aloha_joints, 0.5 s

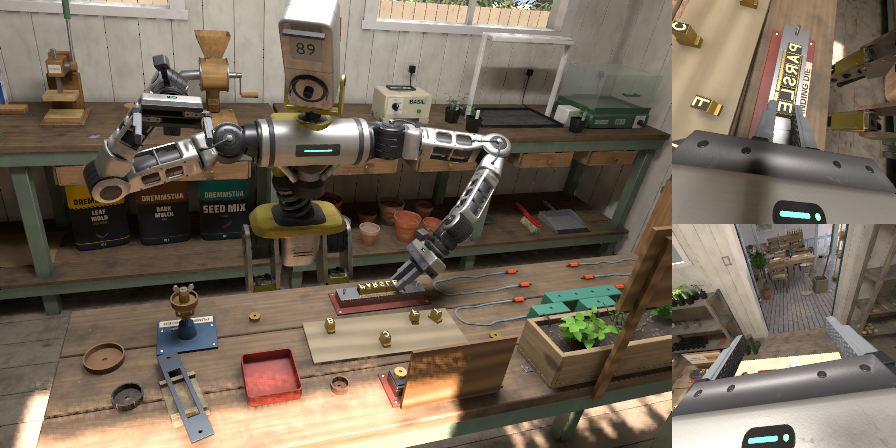R joints 34 71 32 138 -108 90 32, 367 -346 1296, 98 2 -21, 4 -100 8, 110. L joints 91 77 -122 122 -61 38 -72, 316 184 872, 0 -69 -73, -100 0 0, 21. Torso joints 411. Base. Camera 1263 -335 1616, -83 29 -48, 28 96 9
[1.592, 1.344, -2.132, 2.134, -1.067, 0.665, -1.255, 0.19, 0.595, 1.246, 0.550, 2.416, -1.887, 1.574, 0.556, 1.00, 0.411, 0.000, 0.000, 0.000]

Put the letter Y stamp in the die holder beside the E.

[1.634, 1.375, -2.104, 2.157, -1.071, 0.712, -1.200, 0.33, 0.595, 1.245, 0.552, 2.417, -1.887, 1.575, 0.556, 1.00, 0.411, 0.000, 0.000, 0.000]
